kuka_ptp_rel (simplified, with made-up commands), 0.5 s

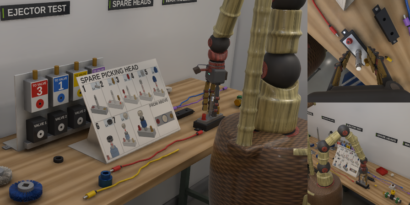R joints 18 4 41 110 1 24 93, 431 -129 71, 1 0 -100, 93 -37 1, 60. Torso joints 275. Base. Camera -799 1128 692, 75 -58 -33, -60 -80 6

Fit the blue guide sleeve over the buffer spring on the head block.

PTP_REL {A1 -0.04, A2 -6.67, A3 -4.99, A4 2.40, A5 -0.11, A6 9.10, A7 -4.22}
